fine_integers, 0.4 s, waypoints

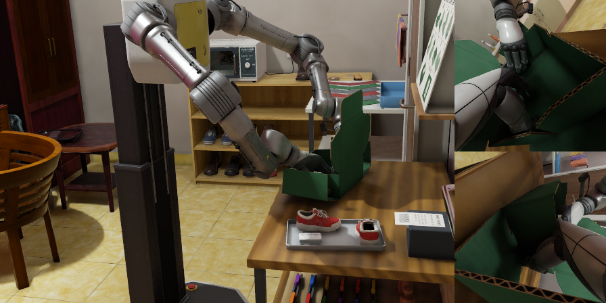R 578 -53 29, 72 -10 -68, 9 99 -5, 0, tips 17 42 134, 25 57 135, 6 57 134, -11 57 131. L 595 94 19, 27 -6 -96, 4 100 -5, 46, tips 14 -20 133, 25 -82 135, 6 -83 136, -11 -84 131. Base. Camera 1005 -1644 673, -41 86 -30, 91 42 -5
57756,-5284,2883,858,23235,-994,0,1710,4166,13393,2533,5685,13527,594,5667,13442,-1141,5727,13132,59498,9395,1903,499,28647,-853,4631,1366,-1996,13291,2475,-8202,13455,601,-8292,13573,-1123,-8424,13130,0,0,0

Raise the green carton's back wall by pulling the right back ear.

58908,-5601,1465,857,22847,-1106,0,1822,5026,13161,2419,5160,13340,595,5548,13407,-1143,5753,13132,59234,9552,-100,421,28832,-1086,4763,1364,-1891,13399,2515,-8220,13558,599,-8285,13577,-1126,-8408,13127,5,22,9
